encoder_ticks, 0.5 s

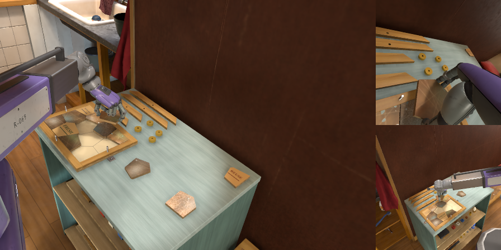R joints -60 79 183 -33 -83 102, 468 521 82, -4 5 -100, 80 -59 -6, 74, tips 15 1 122, 24 92 122, 7 88 123, -8 30 71, -18 31 64. Torso joints 696. Base. Camera 215 -376 719, 46 67 -58, 86 -50 10
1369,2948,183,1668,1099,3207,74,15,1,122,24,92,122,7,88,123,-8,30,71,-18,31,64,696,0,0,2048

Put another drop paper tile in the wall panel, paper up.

1307,2960,249,1820,861,3642,59,15,8,122,24,89,123,7,85,123,-9,29,70,-17,31,65,696,0,0,2048
